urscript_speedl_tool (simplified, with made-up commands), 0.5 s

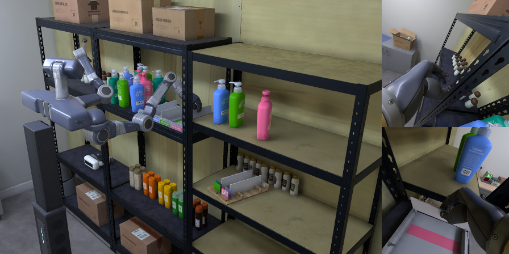R 41 718 2093, 35 91 23, 68 -7 -73, 0, tips 15 40 124, 24 54 125, 7 54 126, -10 43 56, -22 42 51. L -684 531 2551, 41 48 78, 89 0 -46, 12, tips 15 -33 124, 24 -61 126, 6 -60 125, -9 -40 65, -21 -39 59. Base. Camera 1139, 0 37 93, 100 0 0

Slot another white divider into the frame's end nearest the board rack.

right: speedl(in_tool([0.001, -0.003, 0.010, 0.01, -0.05, -0.02]), a=5)
right: rq_move(255)
right: set_thumb([0.000, 0.000, 0.000])
right: set_index([0.000, 0.000, 0.000])
right: set_middle([0.000, 0.000, 0.000])
right: set_ring([0.000, 0.000, 0.000])
right: set_little([0.000, 0.000, 0.000])
left: speedl(in_tool([0.000, 0.000, 0.000, 0.00, 0.00, 0.00]), a=5)
left: rq_move(222)
left: set_thumb([0.000, 0.000, 0.000])
left: set_index([0.000, 0.000, 0.000])
left: set_middle([0.000, 0.000, 0.000])
left: set_ring([0.000, 0.000, 0.000])
left: set_little([0.000, 0.000, 0.000])
set_base([0.000, 0.000, 0.000])
